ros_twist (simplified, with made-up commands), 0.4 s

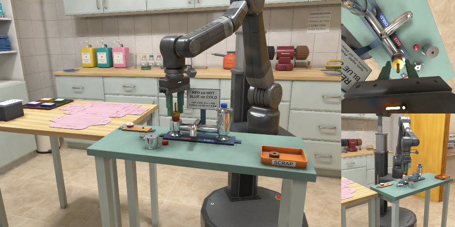R 306 -449 919, 1 0 -100, 62 -79 0, 40. Camera 1239 -562 1175, -96 10 -27, 11 99 -3

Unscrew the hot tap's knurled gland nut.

twist: {linear: {x: 0.001, y: 0.002, z: -0.001}, angular: {x: 0.01, y: 0.01, z: -2.14}}
gripper: {position: 0.040}
